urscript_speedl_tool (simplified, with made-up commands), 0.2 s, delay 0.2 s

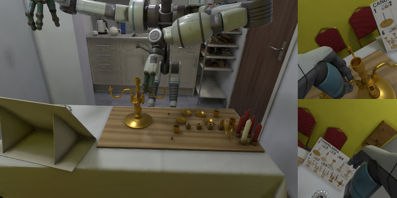R -469 79 901, 0 100 0, -16 0 -99, 119, tips 21 -14 152, 30 130 154, 6 130 155. L 1 363 815, -9 100 0, 3 0 100, 3, tips 21 -46 153, 33 -70 154, 9 -70 154. Base. Camera 565, 1 46 89, 100 -1 0

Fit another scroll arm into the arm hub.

right: speedl(in_tool([0.000, 0.000, 0.000, 0.00, 0.00, 0.00]), a=5)
right: rq_move(0)
right: set_thumb([0.000, 0.000, 0.000])
right: set_index([0.000, 0.000, 0.000])
right: set_middle([0.000, 0.000, 0.000])
left: speedl(in_tool([0.000, 0.000, 0.000, 0.00, 0.00, 0.00]), a=5)
left: rq_move(241)
left: set_thumb([0.000, 0.005, 0.000])
left: set_index([0.000, -0.006, 0.000])
left: set_middle([0.000, -0.010, -0.002])
set_base([0.000, 0.000, 0.00])
